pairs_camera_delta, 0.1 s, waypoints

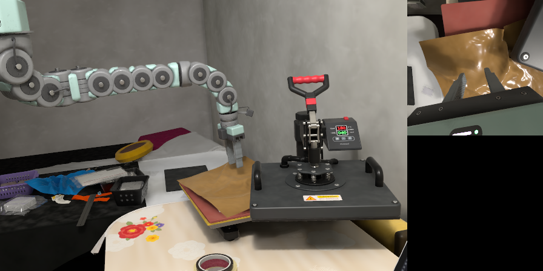R 117 98 1531, 16 95 26, 43 17 -89, 46. Base. Camera 1382, -8 -97 -24

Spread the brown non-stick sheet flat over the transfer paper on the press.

position x=+7 y=+20 z=+18 rotation rx=+0.9 ry=+0.6 rz=-0.7 | base forward=+0 left=+0 turn_left=+0.0
